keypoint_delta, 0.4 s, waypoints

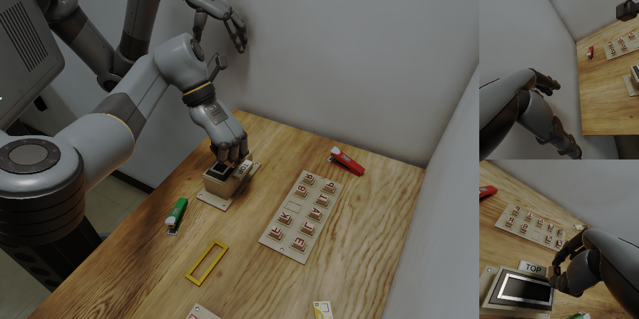R -52 482 490, -5 100 4, 66 6 -75, 5, tips 16 32 123, 25 62 125, 6 44 65, -13 41 57. L -78 373 777, 0 100 0, -99 0 12, 96, tips 17 13 122, 29 -106 123, 6 -107 125, -18 -107 121. Base. Camera 605, -5 71 71, 100 6 0

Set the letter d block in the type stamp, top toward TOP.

R475501510502501497496500504t503512497i499488496m500501498r500502499 L500500500
